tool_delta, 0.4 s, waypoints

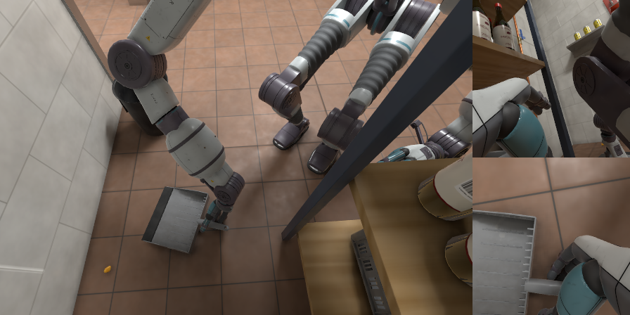R -117 928 219, -53 59 -61, 39 81 45, 52, tips 21 22 153, 30 94 155, 6 94 154. L 404 631 309, -80 56 -19, 45 78 43, 119, tips 21 14 152, 30 -130 154, 6 -130 154. Camera 978, -1 87 49, 100 1 0

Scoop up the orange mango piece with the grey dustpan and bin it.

R501498498504500500493t500504500i500496500m500496500 L500500500499500500500t500500500i500500500m500500500
